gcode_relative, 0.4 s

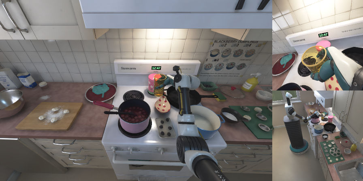R 687 -130 1144, 17 76 -63, 98 -21 1, 63, tips 14 9 124, 21 85 125, 3 88 125, -13 88 121, -28 80 109. Base. Head 2 38. Camera 80 -1 1564, 79 3 -62, 3 -100 0

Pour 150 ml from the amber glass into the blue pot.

G91 G1 X19.3 Y37.6 Z-69.2 A2.6 B-0.4 C-2.4 S47.7
